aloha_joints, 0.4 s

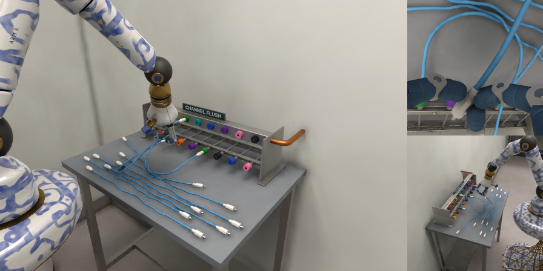R joints -2 23 -18 116 42 37 -123, 515 -31 133, 25 24 -94, 20 93 30, 7, tips 0 -18 132, 5 4 132, -9 6 130. Torso joints 551. Base. Camera -45 -648 511, 71 58 -41, 63 -78 0
[-0.032, 0.409, -0.308, 2.031, 0.734, 0.654, -2.146, 0.05, 0.000, -0.018, 0.132, 0.005, 0.004, 0.132, -0.009, 0.006, 0.130, 0.551, 0.000, 0.000, 0.000]

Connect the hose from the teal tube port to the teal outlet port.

[0.053, 0.600, -0.221, 1.713, 0.762, 0.738, -2.268, 0.00, 0.000, -0.012, 0.129, -0.001, -0.001, 0.127, -0.005, 0.002, 0.128, 0.551, 0.000, 0.000, 0.000]
